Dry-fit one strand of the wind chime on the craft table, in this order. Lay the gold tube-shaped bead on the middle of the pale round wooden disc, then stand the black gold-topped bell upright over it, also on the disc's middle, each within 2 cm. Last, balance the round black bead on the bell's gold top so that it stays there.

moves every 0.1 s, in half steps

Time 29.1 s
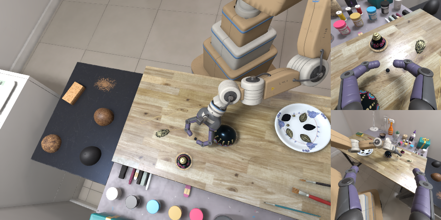C567 R510620403517552416402498478126t500426646i500574647e459600492 L493699294445566449433500574026t500522630i500480631e590665341

L510512518t500498500i500501500
L506506513t500501500
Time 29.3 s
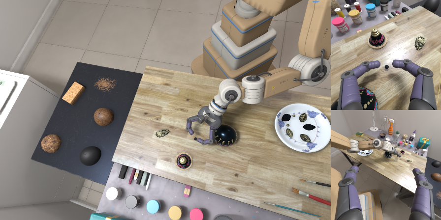C567 R510620403517552416402498478126t500426646i500574647e459600492 L494701296445566449433500574025t500522630i500481630e591666342

L504502509i500504499
L503502507t500498500i500501500
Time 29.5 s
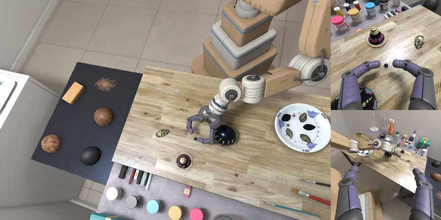C567 R510620403517552416402498478126t500426646i500574647e459600492 L494701296445566449433500574024t500522630i500482630e592666342

Li500503499
Li500499500
hold
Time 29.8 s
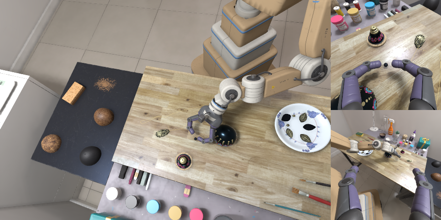C567 R510620403517552416402498478126t500426646i500574647e459600492 L494702296445566449433500574021t500520630i500482630e592666342

Li500498501
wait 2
L502506499
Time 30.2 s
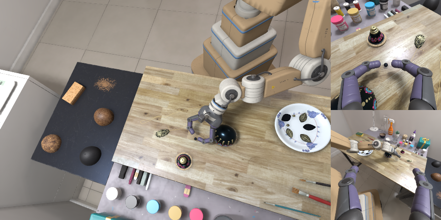C567 R510620403517552416402498478126t500426646i500574647e459600492 L494702296445566449433500574022t500520630i500481631e592666342

L503518497
L504520498
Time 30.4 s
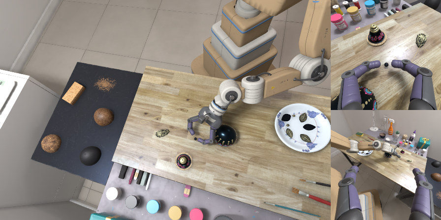C567 R510620403517552416402498478126t500426646i500574647e459600492 L494704296445566449433500574022t500520630i500481631e592666342

L503520501
L501516502500500500500
